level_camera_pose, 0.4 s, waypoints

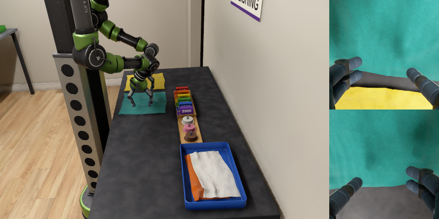R -154 687 1248, 5 100 0, 100 -5 0, 67, tips 0 -43 145, 12 42 147, -12 41 146. L -153 689 1435, 5 100 0, -100 5 0, 68, tips 0 44 146, 12 -42 147, -12 -42 147. Base. Camera 737, -2 50 86, 100 5 0
R462672562505600500600495500067t500500500i500500500m500500500 L462672609505600500400505500068t500500500i500500500m500500500 B500500500

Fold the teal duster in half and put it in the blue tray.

R462678562501600500600499500067i500501500 L462678608501600500400501500068
